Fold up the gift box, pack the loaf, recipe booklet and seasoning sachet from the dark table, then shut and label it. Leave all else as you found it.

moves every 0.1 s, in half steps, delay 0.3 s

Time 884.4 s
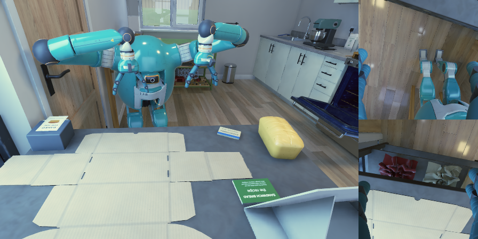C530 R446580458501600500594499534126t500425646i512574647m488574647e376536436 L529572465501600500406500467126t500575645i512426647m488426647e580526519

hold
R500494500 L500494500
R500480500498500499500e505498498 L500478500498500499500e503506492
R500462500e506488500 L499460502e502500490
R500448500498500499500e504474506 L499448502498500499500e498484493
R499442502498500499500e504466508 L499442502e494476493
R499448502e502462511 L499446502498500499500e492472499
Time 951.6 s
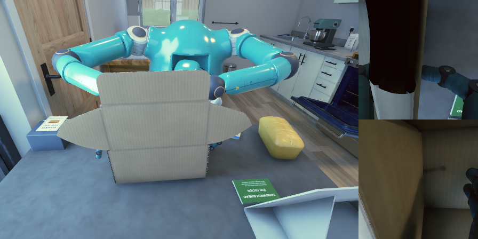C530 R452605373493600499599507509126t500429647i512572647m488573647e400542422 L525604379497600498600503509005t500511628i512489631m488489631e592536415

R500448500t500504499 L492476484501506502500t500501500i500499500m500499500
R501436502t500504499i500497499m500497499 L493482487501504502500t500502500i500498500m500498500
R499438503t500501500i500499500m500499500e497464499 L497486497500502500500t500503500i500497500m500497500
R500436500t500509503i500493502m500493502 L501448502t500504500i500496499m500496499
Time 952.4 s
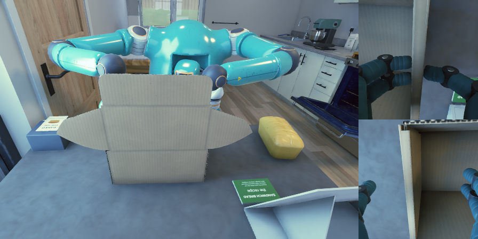C530 R452585373493600499599507509111t500436647i512565648m488565648e399532421 L524589377496600498600504506017t500517629i512483630m488483631e591527414

R491440503500502500500t500497499i500503499m500503499 L563420529t500527513i500476512m500476512e559458524
R480442505500510500500t500495498i500503498m500503498 L593458541t500527508i500475505m500475505e589478535
R470444506499520498500e483462519 L608484549t500527502i500477502m500476502e604492548
R459452510501530496500e476456530 L616502552502502499500m500483501e608502559
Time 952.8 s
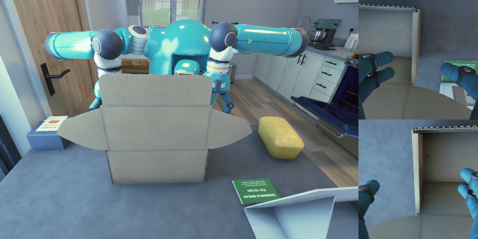C530 R451571374493600499599507508106t500439648i512563648m488563648e399526422 L530566380496600498600504506077t500547644i512453645m488453645e598515417

R453456512501538496500e472462535 L616504552502504499500i500491500m500490500e603500570
R450462514501542496500 L616504552502506499500t500504499i500494499m500495499e598498580
R447464512501542496500 L616504552502506499500e591496589
R447462512499540496500 L613502551500506500500t500501500
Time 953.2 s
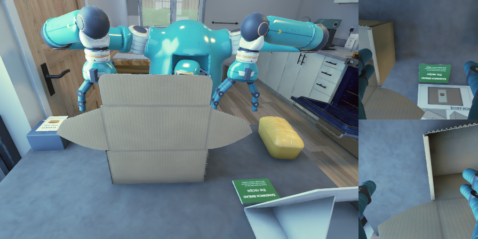C530 R443560376496600500599504487116t500433646i512566646m488566646e394518428 L555564392496600498600504505126t500574646i512430647m488429647e621514430

R453466512499536496500 L613504551500508500500i500499500m500499500
R471480508499522498500 L615504550501508497500
R490494501 L616502552501506497500
R499500498 L615502550500506500500
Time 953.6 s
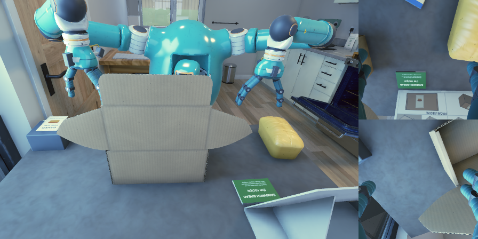C530 R432552378500600500591500459116t500433645i512566646m488566646e388513436 L580565404496600498600504499126t500576645i512426646m488426646e639513452

R502500499500500500500 L606502547500506500500
R500500500 L566502530
hold
L501500497
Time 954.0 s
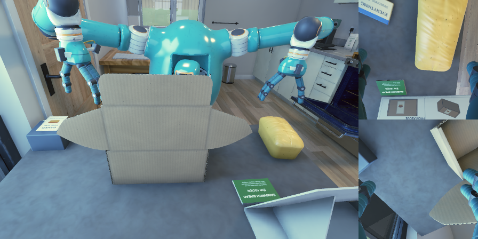C530 R430551379500600500589500455116t500433645i512566646m488566646e388513436 L604565415496600499600504494126t500575645i512426646m488426647e648508478

hold
L500500500
hold
R501500502
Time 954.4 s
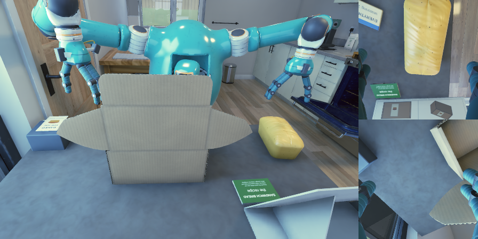C530 R430551378500600500589500455116t500433645i512566646m488566646e388513436 L607565417496600499600504494126t500575645i512426646m488426647e648507481

R499500504 L501500502
hold
hold
hold
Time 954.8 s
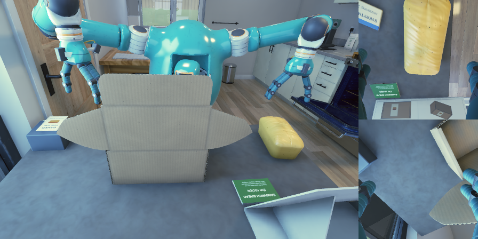C530 R430551379500600500590500455116t500433645i512566646m488566646e387513437 L607565417496600499600504494126t500575645i512426646m488426647e648507481

hold
L503536490501500497500
L504572482
L505586479501500497500
L507584483501500496500e499522473
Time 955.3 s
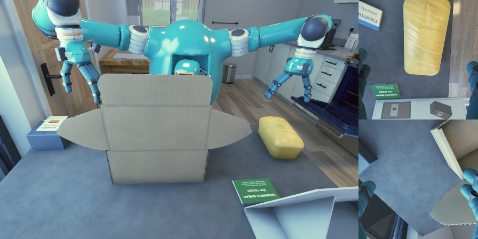C530 R430551379500600500589500455116t500433645i512566646m488566646e387513437 L607566417497600499600503494126t500575645i512426646m488426647e648508480

L504584488
L501582491
L501586496
L501580497
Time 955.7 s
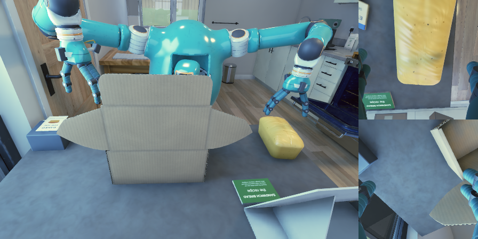C530 R430551379500600500589500455116t500433645i512566646m488566646e387512437 L609585413499600501600501494126t500575645i512426646m488426647e648514474

L500550500
R500500500
hold
hold
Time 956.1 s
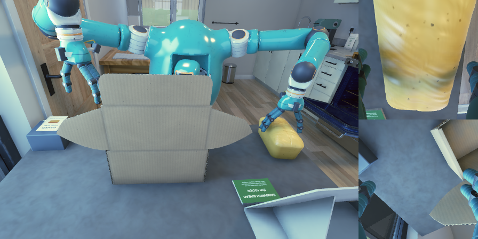C530 R430551379500600500589500455116t500433645i512566646m488566646e387513437 L609602412499600501600501494126t500575645i512426646m488426647e649520471

hold
hold
hold
hold
hold
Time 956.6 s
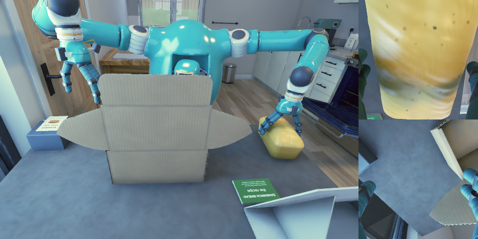C530 R430551379500600500589500455116t500433645i512566646m488566646e387513437 L609602412499600500600501494126t500575645i512426646m488426647e649520471

L501502497t500495500i500505500m500505500
hold
L500502500t500495500i500505500m500504500
Lt500496500i500505500m500504500
Lt500496500i500505500m500504500
Li500504500m500504500
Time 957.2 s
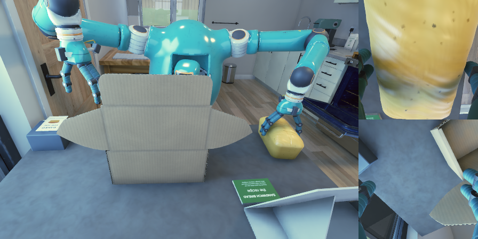C530 R430551379500600500589500455116t500433645i512566646m488566646e387513437 L609603412499600500600501494121t500570646i512432647m488431647e649520471

Lt500497500i500504500m500504500
Li500504500m500504500
Lt500497500i500504500m500504500
Lt500497500i500504500m500504500
Lt500496500i500504500m500504500
Lt500496500i500505500
Lt500495500i500505500m500504500
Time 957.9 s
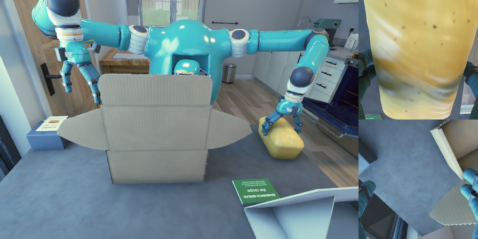C530 R430551379500600500589500455116t500433645i512566646m488566646e387513437 L609603412499600500600501494107t500564645i512440646m488440647e649520471

Lt500499500i500506500m500505500
hold
Li500506500m500506500
Li500507501
Lm500506501
Li500507501m500506501
Li500502501
hold
Lt500495501m500502500
Lt500490502i500506501m500505501
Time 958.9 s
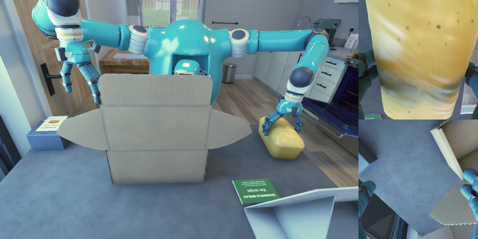C530 R430551379500600500589500455116t500433645i512566646m488566646e387513437 L609603412499600500600501494107t500565645i512441646m488441646e649520471

Lt500486502i500510501m500509501
Lt500484502i500512501m500512501
hold
L500496500
L500484500i500512501
L498466501
L489428500
L480390498499498498500t500486501m500511501
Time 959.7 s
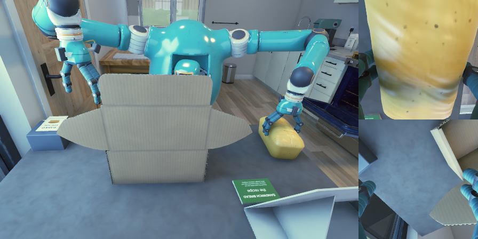C530 R430551379500600500589500455116t500433645i512566646m488566646e387513437 L609602412499600501600501494103t500562646i512443647m488443646e649520471

L476374498499494498500
L473380497502488499500
L461390492503470501500t500486501i500511500
L442400486503454501500e482480455
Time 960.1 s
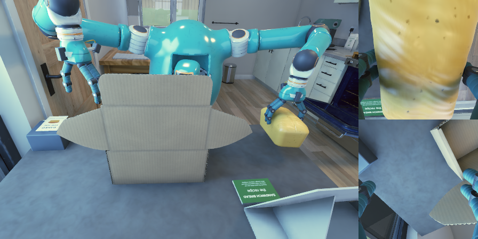C530 R430551379500600500589500455116t500433645i512566646m488566646e387512437 L606582412500600499600500496102t500562646i512443647m488443646e648514473

L420422477503446501500m500511501e470486428
L403444471502442499500e460492410
L393466466502442499500i500511501e448496402
L390482465503442501500e438496403
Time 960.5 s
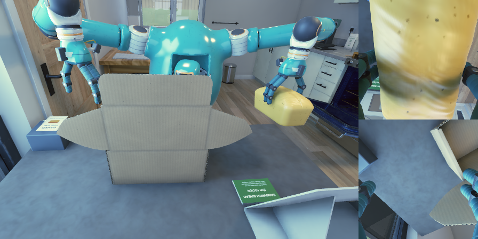C530 R430551379500600500589500455116t500433645i512566646m488566646e387513437 L594561408500600500597500526101t500562645i512444647m488443646e644509463

L389492463503442501500e429496408
L389494463500442500500t500486501e423494415
L387494463500444500500e417492421
L388496465501444502500e411492429
